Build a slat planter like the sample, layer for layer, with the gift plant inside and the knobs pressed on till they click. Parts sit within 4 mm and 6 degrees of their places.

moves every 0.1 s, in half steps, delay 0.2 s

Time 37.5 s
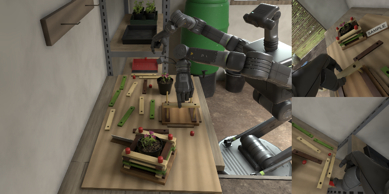C532 R519629578500600500403500525021t515522624i515572625m506543574r490540566l478539560e584606635 L537645467502600500506500600007t515467624i515436625m507455562r490457556l478458551e605593451

L503558497e490524495
L503558497e490522497
L504550499
L502536499
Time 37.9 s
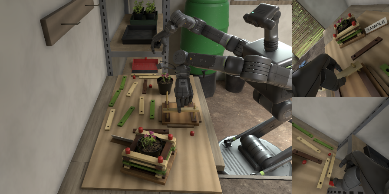C532 R519629578500600500403500525021t515522624i515572625m506543574r490540566l478539560e584606635 L537653467502600500506500600007t515467624i515436625m507455562r490457556l478458551e604596450

L502518499
hold
hold
R483512481 Lt500492498i501509498
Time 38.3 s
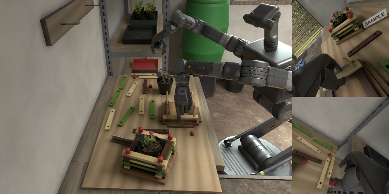C532 R519629578500600500403500525021t515522624i515572625m506543574r490540566l478539560e584606635 L537662467502600500506500600007t515467624i515436625m507455562r490457556l478458551e603600449

R459528462 L501496497t499500500i500501500
R442540444e463502443 Lt500501500i500499500
R436542438 Lt500501500i500499500
R432546435 Lt500502500i500498500
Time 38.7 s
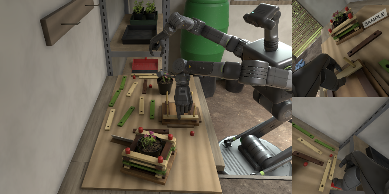C532 R514632574500600499403500525021t515522624i515572625m506543574r490540566l478539560e581607631 L537661467502600500506500600009t515468625i515435626m507455562r490457556l478458551e603600449

R431548435 Li500498500
R431546435 L504496499t500508500i500493500m500501504r500502504l500501503
R431546435 L504490499500502500500i500495500m500502507r500501504
R431546435 L506468498500506500500m500502507r500502507l501502506
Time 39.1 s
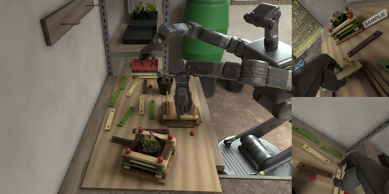C532 R500642561501600500403501525021t515522624i515572625m506543574r490540566l478539560e573609616 L536661467502600500506500600012t515471625i515433626m507455562r490457556l478458551e603600449

R433544437 L508446497500512500500m499501507l500501503
R443538446 L515436495500528500500r500499503l500500503
R455530457 L525438491500546500500m500500502r500500502l500500502
R477514476 L528448490500556500500m500499502r500500502e550470444
